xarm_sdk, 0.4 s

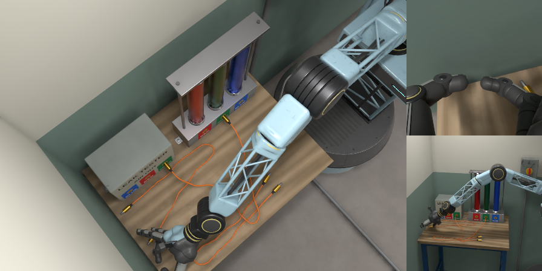R 1106 56 66, 77 1 -64, -22 -94 -28, 18, tips 0 -22 158, 30 125 157, 0 20 160, -30 125 157. Base. Camera 993 134 1448, -19 -22 -96, -76 65 0
arm.set_servo_cartesian([1106.4, 55.6, 66.4, -156.3, -45.8, -30.5])
arm.set_gripper_position(103)
arm.move_thumb(0.0, -22.0, 158.0)
arm.move_index(30.3, 124.8, 156.8)
arm.move_middle(0.0, 19.7, 160.1)
arm.move_ring(-30.3, 124.8, 156.9)
base.move(0.0, 0.0, 0.0)

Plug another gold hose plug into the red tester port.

arm.set_servo_cartesian([1099.0, 47.7, 83.9, -168.8, -47.2, -19.7])
arm.set_gripper_position(102)
arm.move_thumb(0.0, -21.9, 158.1)
arm.move_middle(0.0, 19.6, 160.2)
arm.move_ring(-30.3, 124.6, 157.1)
